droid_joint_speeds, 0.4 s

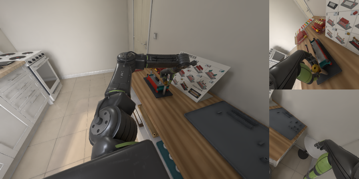R joints 155 72 -91 122 -68 107 -126, 281 -286 365, 0 0 -100, 100 0 0, 96, tips 15 -12 123, 21 106 124, 4 106 125, -12 107 122, -28 104 102. L joints 121 70 -120 90 64 -97 101, 465 543 134, 1 1 -100, -8 -100 -1, 28, tips 15 -25 124, 24 -69 125, 6 -69 125, -10 -40 66, -21 -39 59. Torso joints 393. Base. Head 71 37. Camera 50 82 496, 26 75 -61, 94 -33 0

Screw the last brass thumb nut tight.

[0.00, 0.00, 0.00, 0.00, 0.00, 0.00, 0.00, 0.00, 0.000, 0.000, 0.000, 0.000, 0.000, 0.000, 0.000, 0.000, 0.000, 0.000, 0.000, 0.000, 0.000, 0.000, 0.000, 0.03, 0.17, 0.04, 0.17, -0.13, 0.21, -0.42, 0.75, 0.000, -0.003, 0.000, -0.002, 0.004, 0.000, 0.000, 0.005, 0.001, 0.000, 0.000, 0.000, 0.000, 0.000, 0.000, 0.000, 0.000, 0.000, 0.000, 0.00, 0.00]
